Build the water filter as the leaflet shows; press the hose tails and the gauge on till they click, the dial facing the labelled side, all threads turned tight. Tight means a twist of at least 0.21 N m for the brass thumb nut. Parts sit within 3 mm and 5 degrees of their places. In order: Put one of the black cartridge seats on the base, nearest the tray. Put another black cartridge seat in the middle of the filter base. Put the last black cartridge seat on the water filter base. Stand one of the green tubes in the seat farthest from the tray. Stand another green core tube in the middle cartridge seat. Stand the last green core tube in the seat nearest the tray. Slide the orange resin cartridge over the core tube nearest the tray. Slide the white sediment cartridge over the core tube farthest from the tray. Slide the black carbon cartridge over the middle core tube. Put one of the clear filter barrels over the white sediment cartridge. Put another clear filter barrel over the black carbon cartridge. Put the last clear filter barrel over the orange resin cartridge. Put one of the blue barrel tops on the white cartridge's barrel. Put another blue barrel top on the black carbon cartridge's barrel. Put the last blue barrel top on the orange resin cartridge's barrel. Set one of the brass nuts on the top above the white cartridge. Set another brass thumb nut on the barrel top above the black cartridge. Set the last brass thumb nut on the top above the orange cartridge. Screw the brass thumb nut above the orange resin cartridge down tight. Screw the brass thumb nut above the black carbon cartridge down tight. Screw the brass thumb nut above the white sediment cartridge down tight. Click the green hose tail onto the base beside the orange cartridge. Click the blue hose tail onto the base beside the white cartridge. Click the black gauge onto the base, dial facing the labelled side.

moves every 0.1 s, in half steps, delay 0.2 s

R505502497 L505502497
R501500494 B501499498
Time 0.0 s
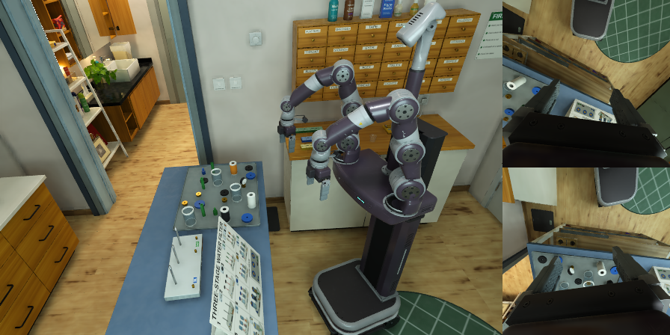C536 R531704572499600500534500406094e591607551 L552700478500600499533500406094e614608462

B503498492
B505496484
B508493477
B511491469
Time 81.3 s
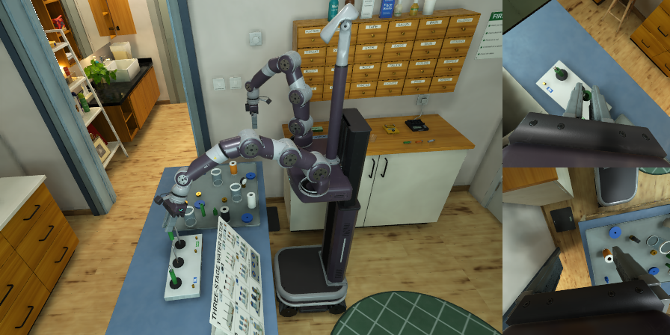C536 R490704639499600500503500400094e538608606 L400720452459586468438500578017e487645485

L502514499
hold
hold
hold
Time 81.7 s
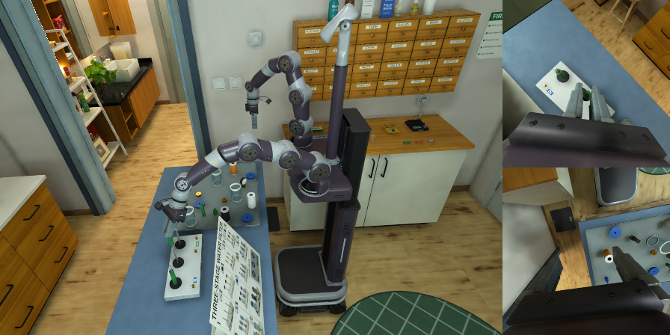C536 R490704639499600500503500400094e538608606 L400723451459585467437500578017e486646485

hold
hold
hold
hold
L504498502
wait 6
L502506499
L500512497
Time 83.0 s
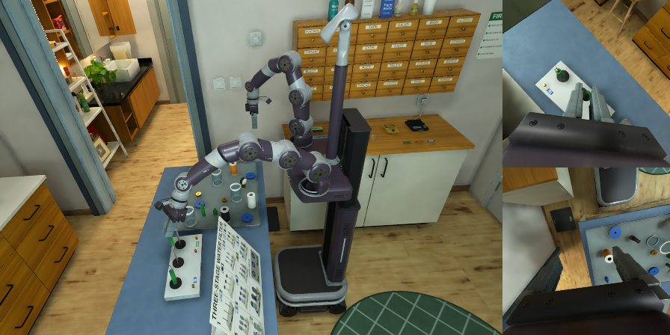C536 R490704639500600500503500400094e538608606 L400723451459585467437500578017e486646485

L500514497
L502512499
hold
L503500500
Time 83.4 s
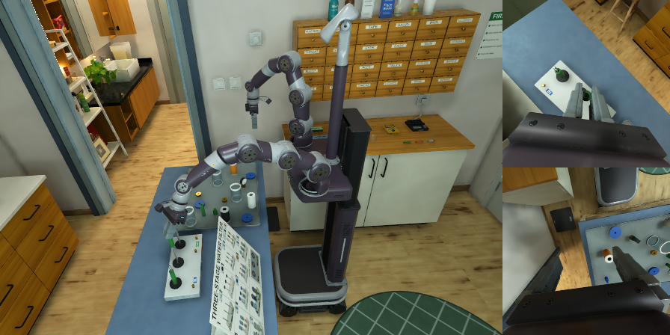C536 R490704639500600500503500400094e538608606 L400727451459585467437500578017e485648485

hold
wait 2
L502518499
L503538498
L502550499
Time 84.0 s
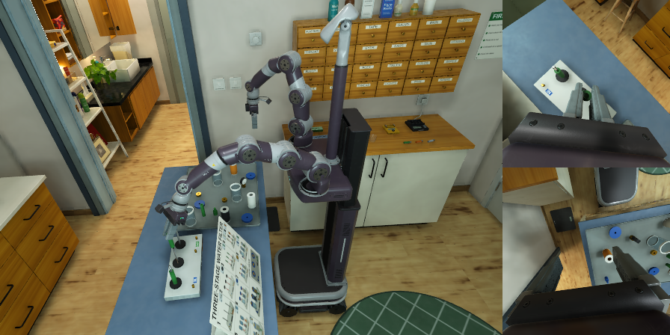C536 R490704639499600500503500400094e538608606 L400727451459585467437500578017e485649484

L502552499
L502554499
L502552499
L502554499
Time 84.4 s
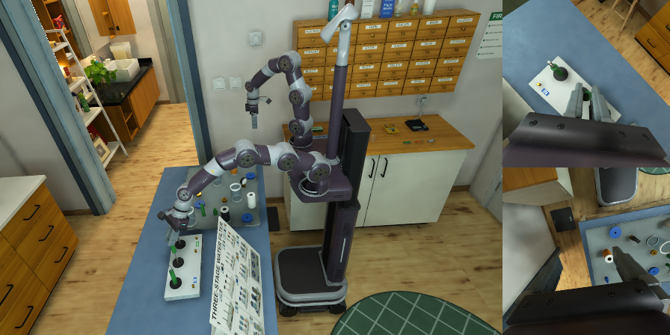C536 R490704639499600500503500400094e538608606 L400739450460585467437500578017e482655484

L502554499
L502544499
L500532500
L500516500
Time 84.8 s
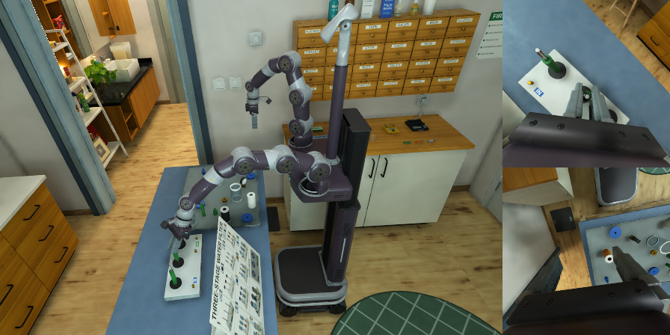C536 R490704640499600500503500400094e538608606 L400750450459585467437500578017e480663483

L502504499
hold
hold
L502504499500500500510
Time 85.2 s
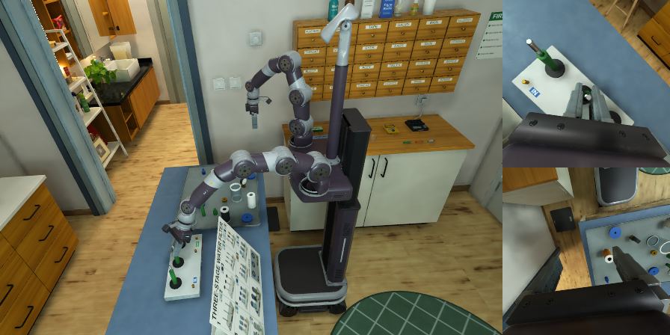C536 R490704640499600500503500400094e538608606 L400753450459585467437500578017e480664483

L502504499500500500508
hold
hold
hold
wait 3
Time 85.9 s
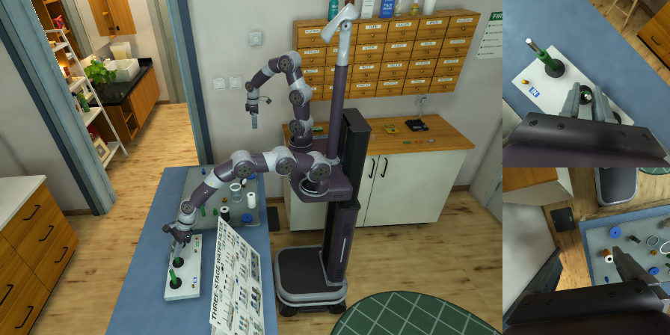C536 R490705639500600500503500400094e538608606 L400754450459585467437500578025e479665483

L503480500
L503452500
L502428503
L505414507
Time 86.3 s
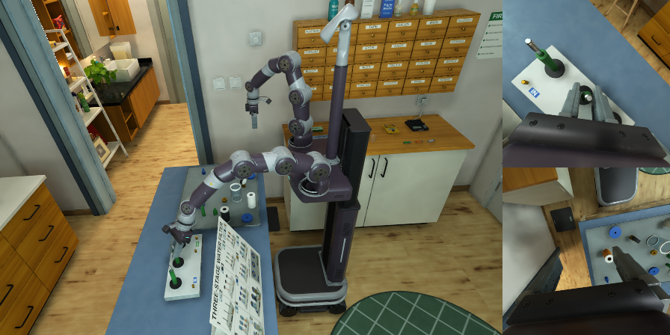C536 R490704639499600500503500400094e538608606 L400749450459585467437500578025e480661483

L507418520502502499500
L511436539502504499500
L517466562500508500503
L522492585500512500500
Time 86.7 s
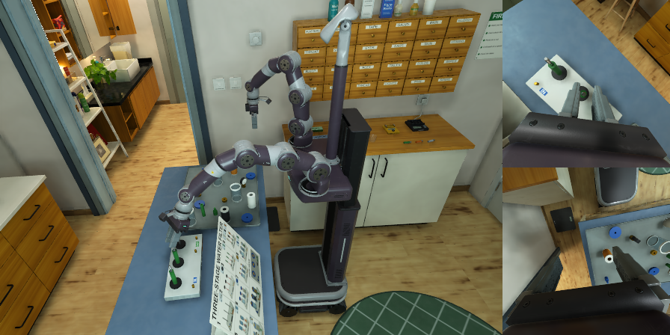C536 R490704639500600500503500400094e538608606 L401735453459585468438500579025e484650486

L523508601500512500500
L526514609500514500500
Re498502501 L528516611502514499503e504480551
L528518611502514499500
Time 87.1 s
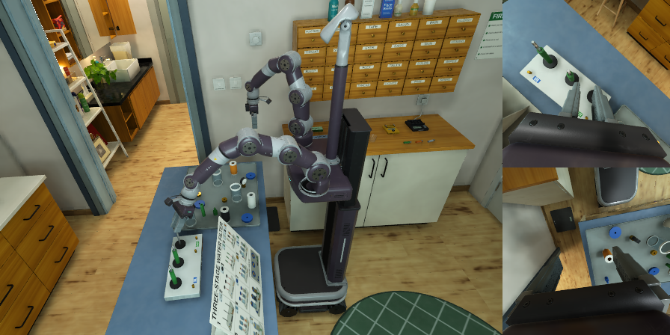C536 R490704640500600500503500400094e538608606 L405734475455585471446500584026e487643496

L526520609502514499500
L528518611502514499500
L528518611500514500500
L528518611500514500500
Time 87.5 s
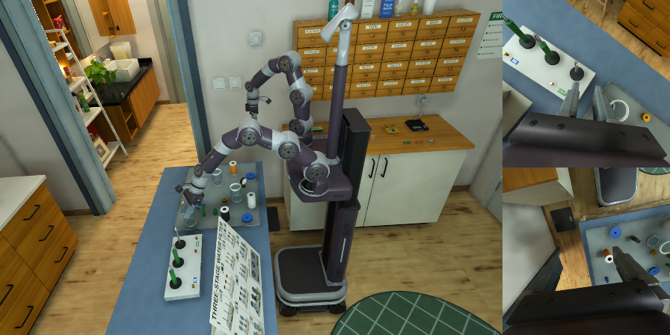C536 R490704640500600500503500400094e538608606 L410737496453585476454500589028e489641508

L526518605502514499500
L523514594502514499500
L519518575502512499500
L515528548
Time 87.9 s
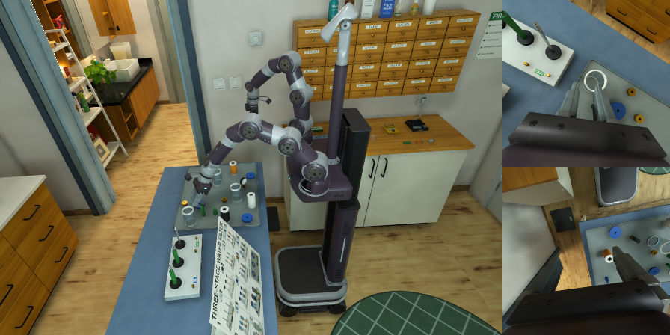C536 R490705640500600500503500400094e538608606 L416742522451585481464501593028e491642519

L509534526501504502500
L504536509
L502526499
L500510497
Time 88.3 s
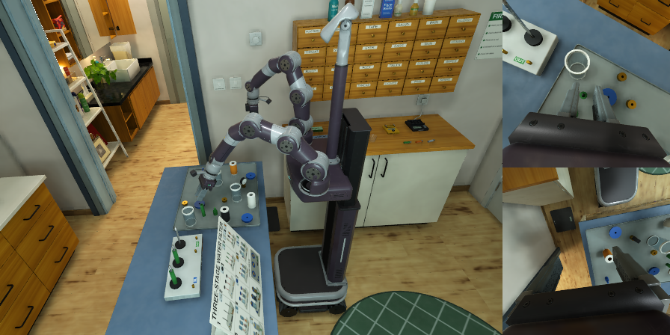C536 R490705640499600500503500400094e538608606 L417748529450585483468500595028e490647524

L503502498
hold
hold
hold
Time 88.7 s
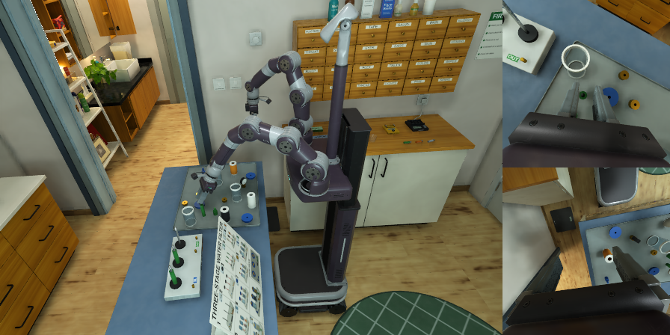C536 R490704640499600500503500400094e538608606 L417751529450585483468500595028e490648524

hold
hold
L500498497
hold
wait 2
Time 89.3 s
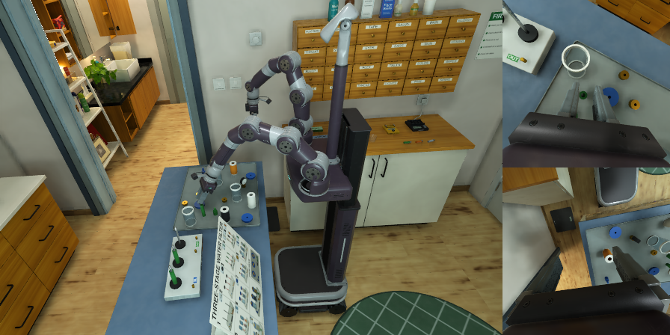C536 R490705640500600500503500400094e538608606 L417750529450585483468500595028e490648524

L503498498
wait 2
L503514498
L504528495
L504538495
L503540498
L502532499
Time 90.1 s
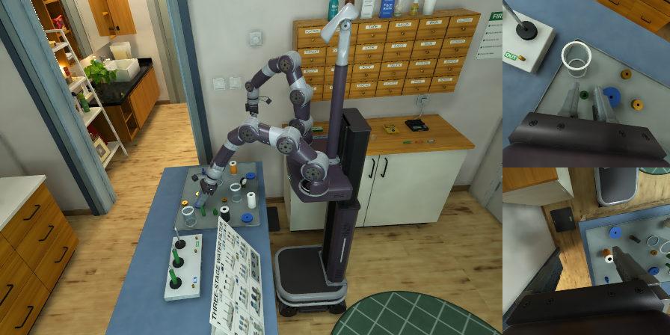C536 R490704640499600500503500400094e538608606 L418755528450585483468500595028e488652524

L503522498500500500500
L503510498
hold
hold
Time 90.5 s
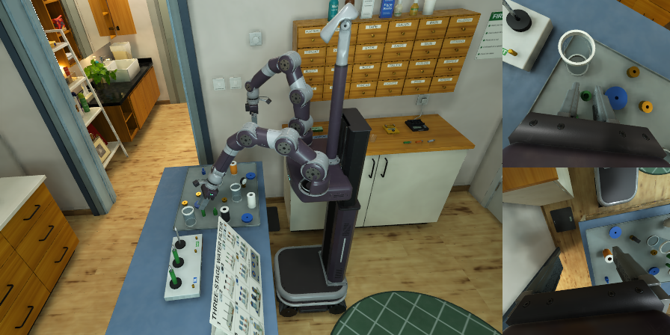C536 R490705640499600500503500400094e538608606 L418761528451585483468500595028e487657524

L502498499500500500493
hold
L502498499500500500493
hold
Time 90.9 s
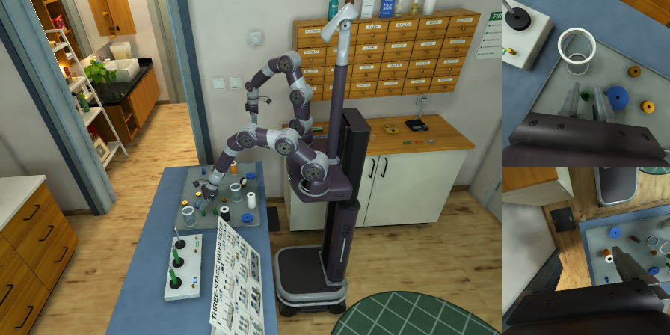C536 R490704640499600500503500400094e538608606 L418762528450585483468500595021e487657524

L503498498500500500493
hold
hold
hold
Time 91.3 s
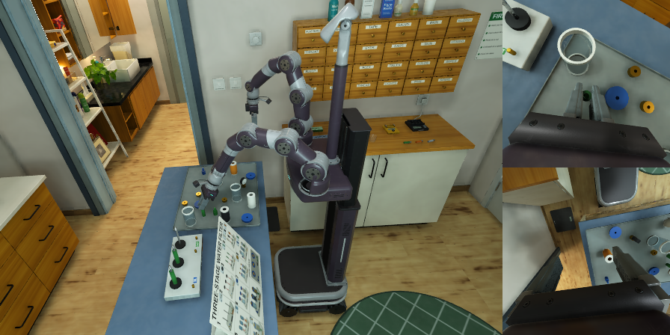C536 R490705640499600500503500400094e538608606 L418762528451585483468500595017e487657524

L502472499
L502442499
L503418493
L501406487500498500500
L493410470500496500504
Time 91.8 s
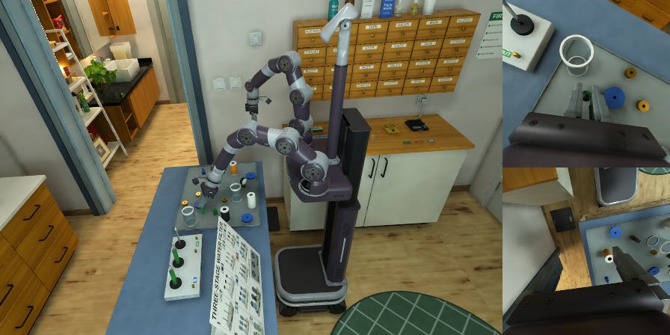C536 R490705640500600500503500400094e538608606 L418754528450585483468500595017e490648523

L485424452502494499500
L474438430502492499500
L468452414499490498500
L467458406500490500500
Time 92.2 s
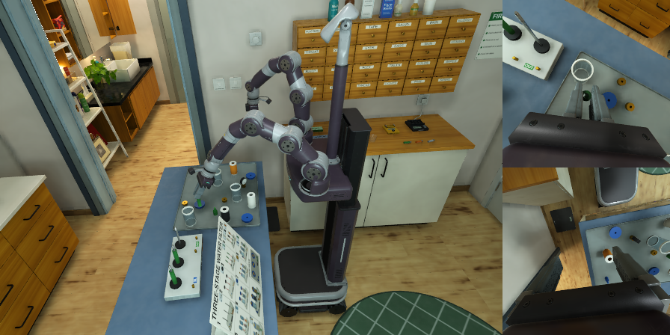C536 R490705640499600500503500400094e538608606 L414734518451585482464499593017e493638516

L466460404498488501500
L467458406498488501500
L467460406498490501500
L466462408498490501500
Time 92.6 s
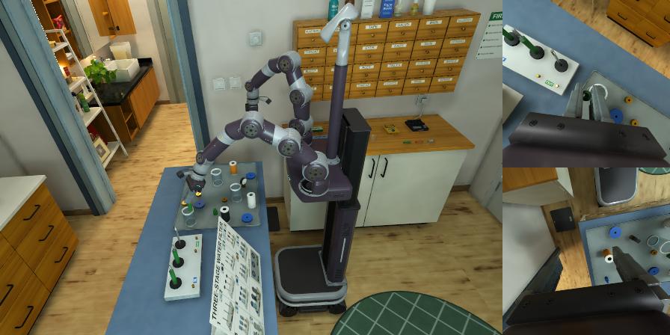C536 R490704640499600500503500400094e538608606 L407727501453585478458500591017e491637507

L470464413500490500500
L476470429500492500500
L482480447498494501500
L488500467498496501504
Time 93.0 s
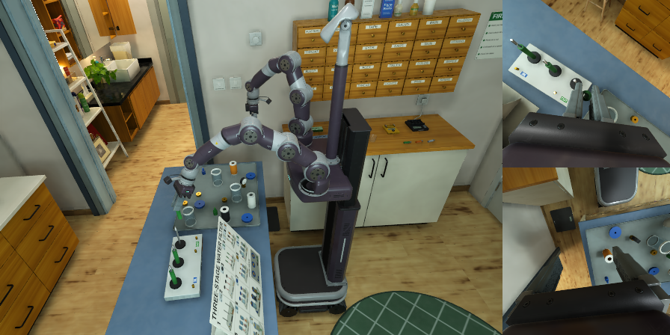C536 R490704640499600500503500400094e538608606 L400720482455586475451500587017e488639498

L496516483500496503500
L500522493
L502520499
L503512500
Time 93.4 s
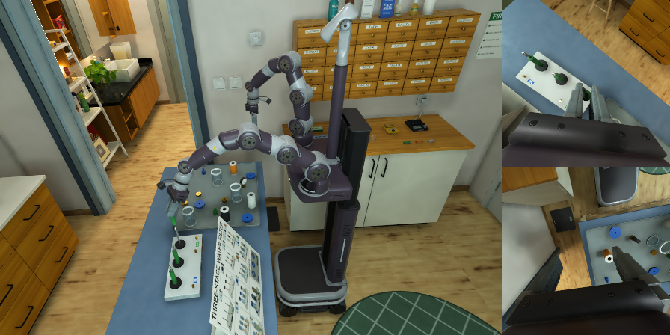C536 R490704640499600500503500400094e538608606 L397722475455585473448500586016e487642496

L503504500
hold
hold
hold
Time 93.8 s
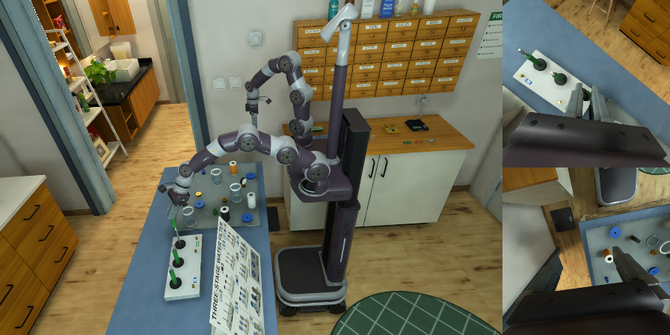C536 R490704640499600500503500400094e538608606 L398723476455585473448500586016e486643496

L502504499
L503510498
L503512498
L503512500
L503506500
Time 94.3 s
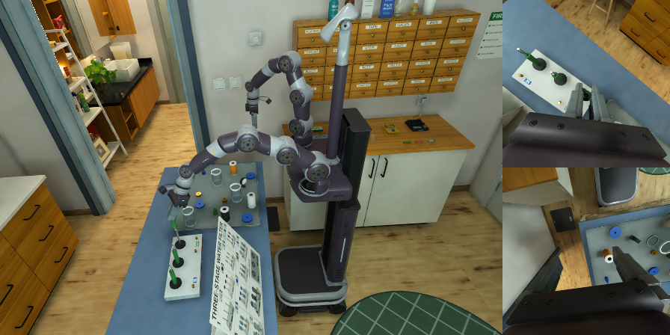C536 R490704640500600500503500400094e538608606 L398725475455585473448500586016e486644496

hold
hold
hold
hold
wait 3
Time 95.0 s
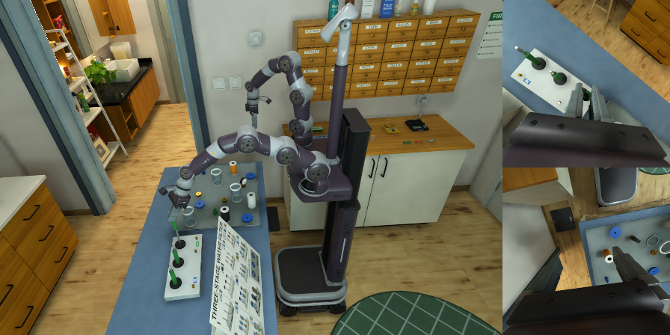C536 R490704640499600500503500400094e538608606 L398726476455585473448500586016e485644496

hold
hold
hold
L503498500
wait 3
L503518500
L503540500
L502550499
L502552499
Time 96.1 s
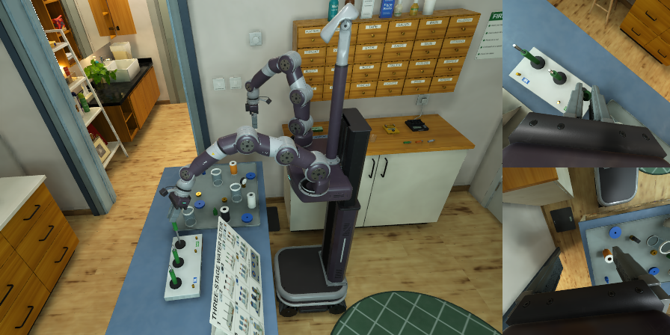C536 R490704640499600500503500400094e538608606 L398731476455585473448500586016e484646496

L502552499
L503552500
L503552500
L502552499
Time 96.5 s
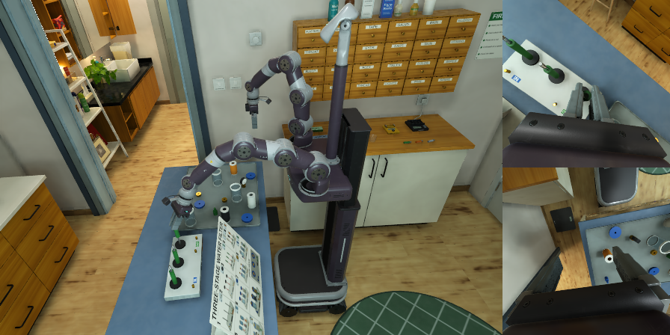C536 R490704640499600500503500400094e538608606 L398743476455585473448500586016e481653496

L502544499
L502532499
L503516500
hold
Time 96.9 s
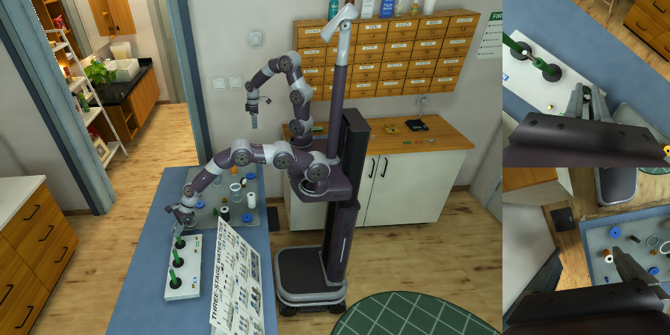C536 R490704640499600500503500400094e538608606 L398753476455585473448500586016e479660495

hold
hold
L503498498
L503494498
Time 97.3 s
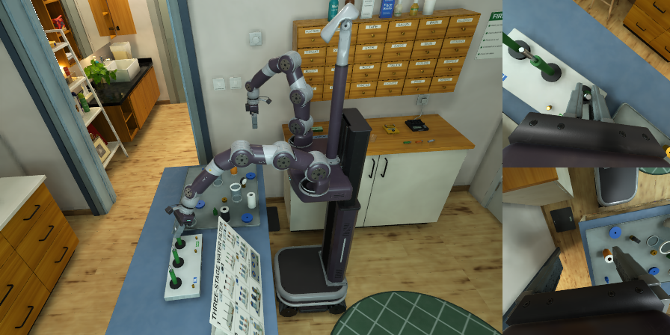C536 R490704640499600500503500400094e538608606 L398753476455585473448500586016e479660496

L502492499
L503494500
hold
hold
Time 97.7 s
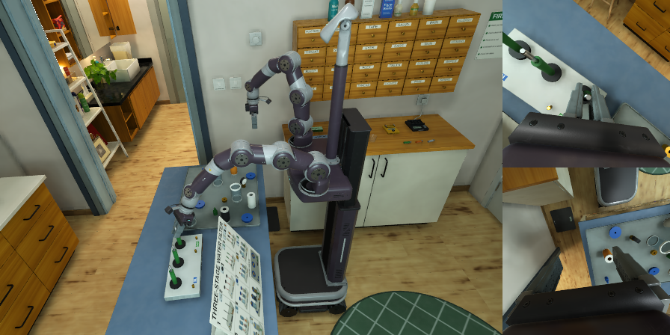C536 R490704640500600500503500400094e538608606 L398752476455585473448500586016e479660495

hold
L504502499
L504506499
hold
hold
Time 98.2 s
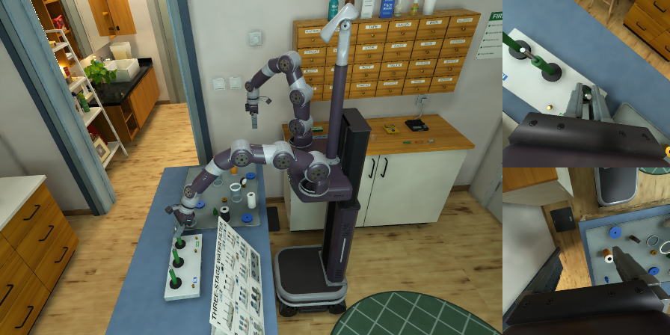C536 R490704640499600500503500400094e538608606 L398753476455585473448500586016e479660495

L503502498500500500510
L503502498500500500509
L502498499
hold
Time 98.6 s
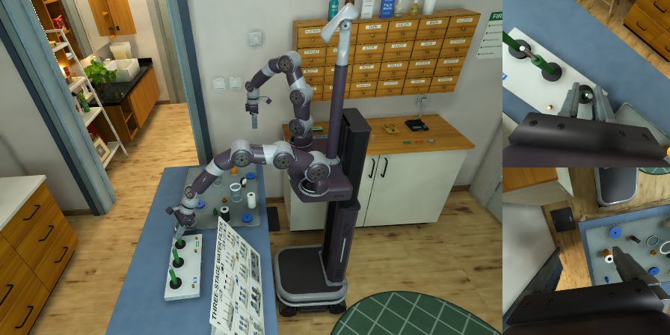C536 R490705640500600500503500400094e538608606 L398753475455585473448500586026e479660495

L503480500
L503454500
L504430502
L506414505500502497500
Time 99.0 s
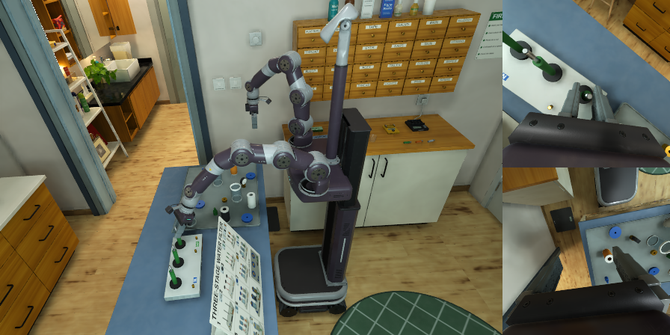C536 R490704640500600500503500400094e538608606 L398749475455585473448500586025e480657495

L510418517500504497500
L517436537500506500500
L525462559500510500526
L534484582500514500500
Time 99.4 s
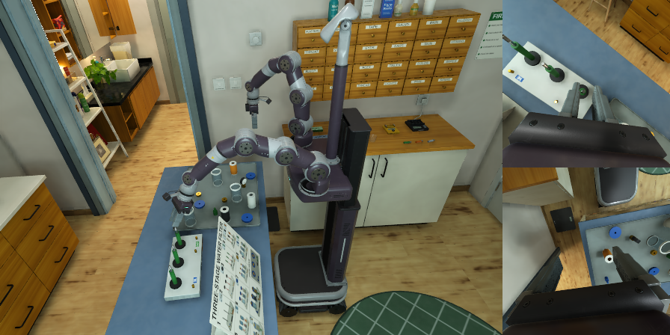C536 R490704639500600500503500400094e538608606 L400733480454585474451500587025e485645498

L540500597500516500500
L543506605502518499500
L544510606502518499500
L544512606502518499500
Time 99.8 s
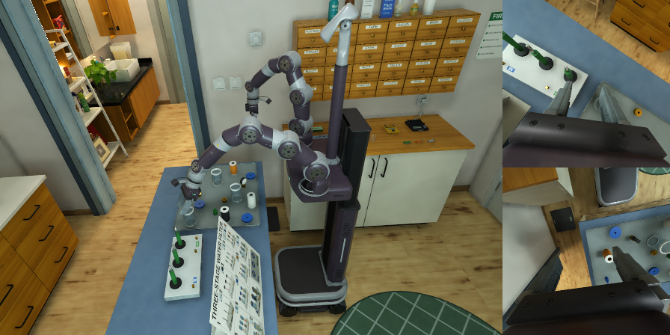C536 R490704640500600500503500400094e538608606 L408731502451585480463500593051e490638506

L544512606502518499500
L544510606500520500500
L544510606500520500500
L544510606502520499500
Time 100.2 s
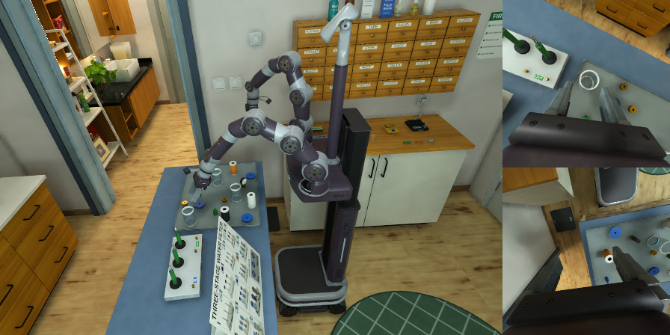C536 R490704640500600500503500400094e538608606 L416733522449585486474500597051e495636517

L546512605502522499500
L546510605502522499500
L544510606502522499500
L543510605502522499500
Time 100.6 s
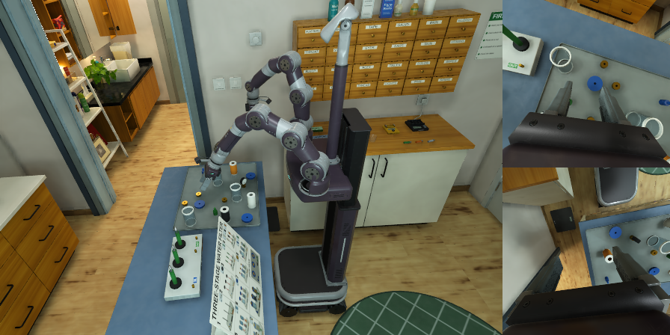C536 R490705640500600500503500400094e538608606 L425736545447585494489500599051e500636527

L544510603502522499500
L544510603502520499500
L544510603500520500500
L546510605500520500500
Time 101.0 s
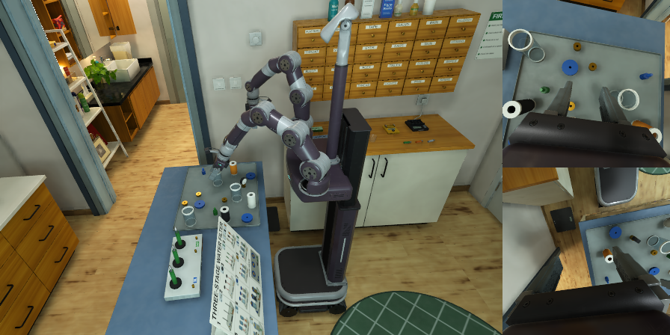C536 R490705640500600500503500400094e538608606 L434738568448585502505500600051e504638538

L543508605502520499500
L543508605503520500500
L544508603503520500500
L546508602502520499500
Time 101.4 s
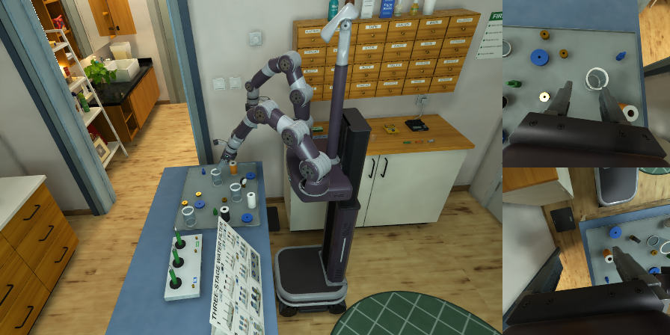C536 R490705640500600500503500400094e538608606 L443740591449585510519501598051e508643549

L543506597502518499500
L538506588501516502500
L530512569501514502500
L519522543502510499500
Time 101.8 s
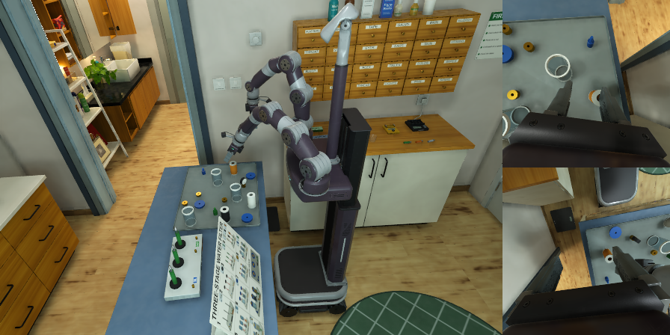C536 R490705640499600500503500400094e538608606 L452742612450585516532501595051e513649558

L511530522
L505534507
L503526500
L502510499
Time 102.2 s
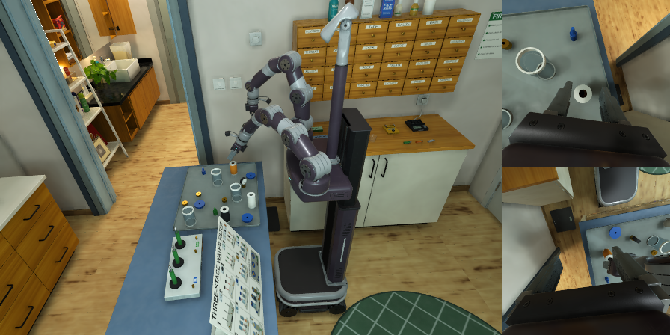C536 R490705640499600500503500400094e538608606 L454749619452586518536500593051e513656562

hold
L500498497
hold
hold
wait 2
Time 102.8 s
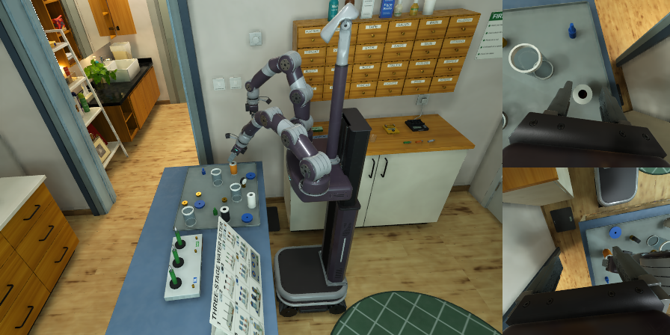C536 R490705640499600500503500400094e538608606 L454750619452585519536500593051e513657563

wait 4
L501512494
L500528493
L500538493
L500538497501500502500
L500534497
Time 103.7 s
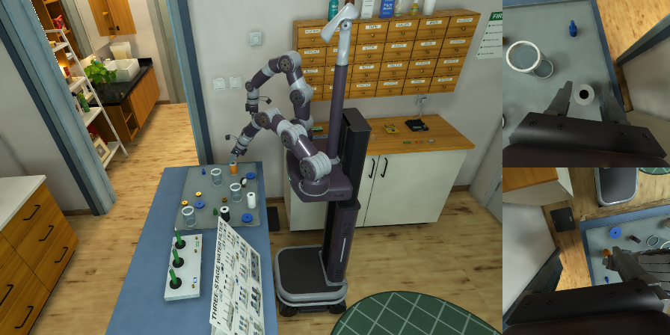C536 R490705640499600500503500400094e538608606 L454755618452586519536500593051e512661563

L503522498
L503510498
hold
hold
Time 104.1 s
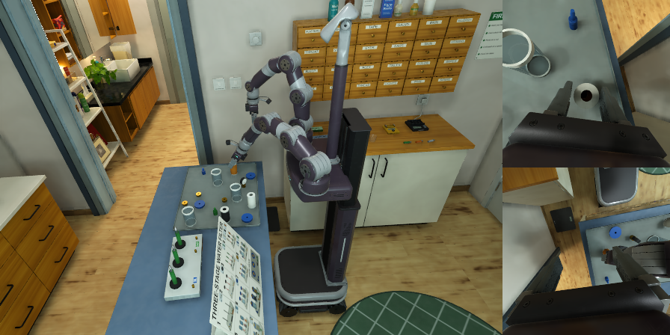C536 R490705640499600500503500400094e538608606 L454762618451585519536500593051e511665564

L502498499500500500493
hold
L502498499500500500493
hold
